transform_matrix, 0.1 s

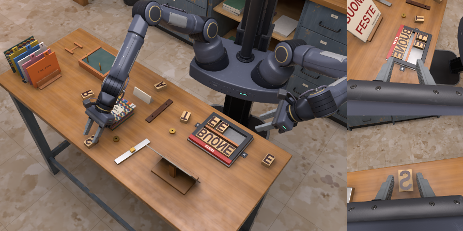R 707 -411 45, 61 -21 -77, -32 -95 0, 46. L 512 188 217, 0 -66 -75, -100 0 0, 46. Base. Camera 1305 212 1143, -58 -26 -77, -41 91 0
right matrix: 0.725 -0.323 0.608 0.707 -0.249 -0.946 -0.205 -0.411 0.642 -0.003 -0.767 0.045; gripper: 0.046
left matrix: -0.003 -1.000 0.000 0.512 -0.749 0.002 -0.662 0.188 0.662 -0.002 -0.749 0.217; gripper: 0.046
base: 0.000 0.000 0.000

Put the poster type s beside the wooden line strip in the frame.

right matrix: 0.724 -0.331 0.606 0.708 -0.255 -0.944 -0.211 -0.412 0.641 -0.002 -0.767 0.040
